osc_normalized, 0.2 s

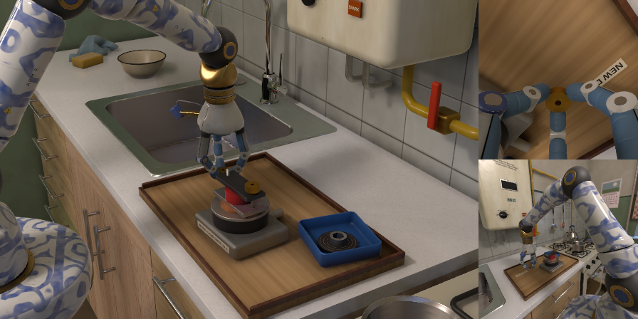R 498 171 76, 0 0 -100, 86 51 0, 21, tips 0 -18 146, 15 9 146, -17 9 146. Base. Camera 308 -961 660, 17 88 -44, 98 -20 -2

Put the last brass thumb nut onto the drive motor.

[0.001, -0.058, 0.115, 0.006, -0.002, 0.599, 0.92, 0.000, 0.012, -0.006, -0.014, -0.007, -0.008, 0.018, -0.009, -0.012, 0.000, 0.000, 0.000]
